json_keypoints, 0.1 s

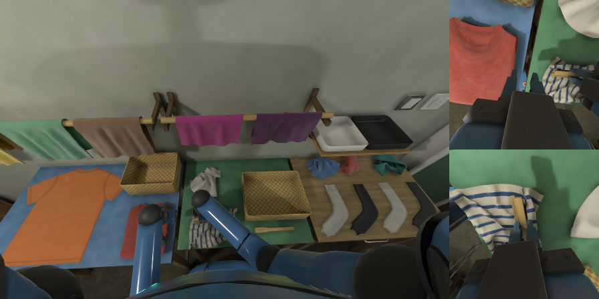R 375 73 817, 0 0 -100, 100 9 0, 13. L 360 229 886, 26 0 -97, -1 -100 0, 30. Base. Head -3 52. Camera 106 -4 1684, 62 -3 -78, -5 -100 0
{"right": {"points": [374.6, 73.6, 936.7, 358.3, 71.9, 816.6, 391.3, 74.9, 816.7]}, "left": {"points": [328.6, 228.8, 1001.9, 359.9, 203.8, 886.0, 360.2, 253.7, 886.1]}, "base": [0.0, 0.0, 0.000], "head": [-0.053, 0.900]}

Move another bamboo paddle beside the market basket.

{"right": {"points": [373.9, 72.5, 945.4, 364.9, 72.5, 825.3, 384.8, 74.3, 825.5]}, "left": {"points": [328.7, 228.9, 1002.1, 359.9, 203.9, 886.2, 360.3, 253.8, 886.3]}, "base": [-0.1, 0.0, 0.000]}
